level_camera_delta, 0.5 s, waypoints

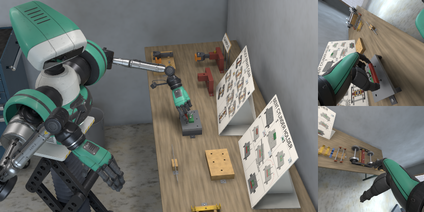R -204 938 1004, 0 100 0, 94 0 -34, 96, tips 15 -12 123, 21 106 124, 4 106 125, -13 107 122, -28 104 102. L 66 1351 1873, 36 93 3, -8 0 100, 48, tips 15 -4 125, 15 -89 126, 7 -45 62, -10 -43 55, -22 -42 50. Base. Camera 1425, -3 57 82, 100 4 0

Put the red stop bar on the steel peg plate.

R500500500 L500512500500501499485t501477499i502521499m500500501r500500500l500500500 B500500500
